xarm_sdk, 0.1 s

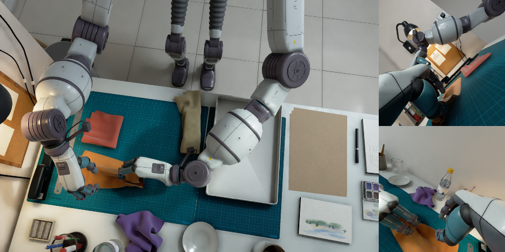R 866 -236 120, -3 20 -98, 99 17 0, 30, tips 21 33 153, 30 83 154, 6 83 154. L 830 -135 43, 24 -65 -73, 9 76 -65, 25, tips 21 -35 153, 30 -81 155, 6 -81 154. Base. Camera 924 78 1038, -29 -3 -96, -14 99 1
right.set_servo_cartesian([866.3, -236.1, 119.6, 179.7, -11.8, 99.9])
right.set_gripper_position(214)
right.move_thumb(21.1, 33.1, 152.9)
right.move_index(29.8, 83.5, 154.3)
right.move_middle(5.6, 83.3, 154.2)
left.set_servo_cartesian([829.6, -135.3, 43.3, -138.2, 13.6, -174.7])
left.set_gripper_position(180)
left.move_thumb(21.3, -35.5, 152.9)
left.move_index(29.9, -81.1, 154.6)
left.move_middle(5.9, -81.1, 154.5)
base.move(0.0, 0.0, 0.0)

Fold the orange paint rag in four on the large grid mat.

right.set_servo_cartesian([866.3, -236.1, 119.4, 179.7, -11.8, 99.9])
right.set_gripper_position(217)
right.move_thumb(21.2, 32.7, 153.0)
right.move_index(29.8, 83.1, 154.4)
right.move_middle(5.6, 82.8, 153.7)
left.set_servo_cartesian([834.3, -136.7, 42.9, -137.7, 13.7, -173.2])
left.set_gripper_position(181)
left.move_thumb(21.4, -35.8, 152.9)
left.move_index(29.8, -81.1, 154.6)
left.move_middle(6.0, -80.8, 154.5)
base.move(-0.1, -0.2, 0.0)
